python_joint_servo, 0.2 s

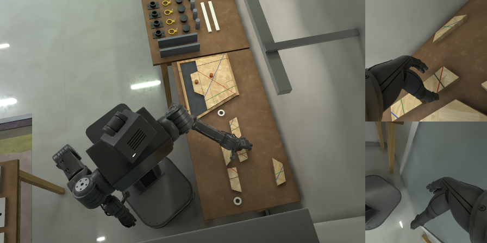R joints -60 4 -2 136 -1 -58 5, 129 -196 92, -32 0 -95, 95 0 -32, 81, tips 13 -10 103, 18 89 104, 3 90 105, -11 90 102, -24 88 86. L joints -30 13 26 104 -6 -55 52, 265 483 51, 0 1 -100, -47 -88 -1, 63, tips 12 -1 104, 20 -77 105, 6 -77 106, -8 -34 55, -18 -32 50. Torso joints 926. Base. Camera 433 -44 1645, -30 23 -93, 66 76 -3
right.servo_j([-1.049, 0.070, -0.035, 2.379, -0.026, -1.013, 0.091])
right.gripper.move(0.081)
right.move_thumb(0.013, -0.010, 0.103)
right.move_index(0.018, 0.089, 0.104)
right.move_middle(0.003, 0.090, 0.105)
right.move_ring(-0.011, 0.090, 0.102)
right.move_little(-0.024, 0.088, 0.086)
left.servo_j([-0.518, 0.222, 0.445, 1.820, -0.104, -0.966, 0.905])
left.gripper.move(0.063)
left.move_thumb(0.012, -0.001, 0.104)
left.move_index(0.020, -0.077, 0.105)
left.move_middle(0.006, -0.077, 0.106)
left.move_ring(-0.008, -0.034, 0.055)
left.move_little(-0.018, -0.032, 0.050)
torso.move(0.926)
base.move(0.000, 0.000, 0.000)

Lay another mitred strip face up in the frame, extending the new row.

right.servo_j([-1.048, 0.070, -0.036, 2.378, -0.027, -1.011, 0.091])
left.servo_j([-0.488, 0.238, 0.409, 1.761, -0.129, -0.944, 0.942])
left.move_thumb(0.013, -0.001, 0.104)
left.move_index(0.020, -0.078, 0.105)
left.move_little(-0.017, -0.032, 0.049)
